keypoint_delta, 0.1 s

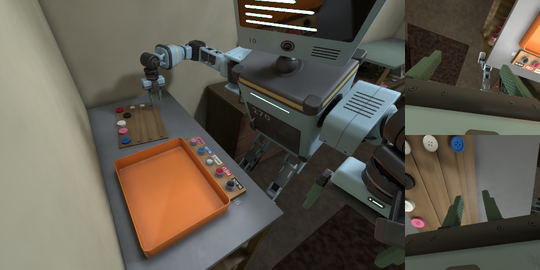R -245 530 919, 0 100 0, 87 0 49, 36. L 253 328 144, 0 100 -1, -62 1 78, 110. Base. Camera 628, 2 65 76, 100 -3 0

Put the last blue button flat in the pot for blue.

R472512540499500500499500500 L500501500500500500500500500 B500500500
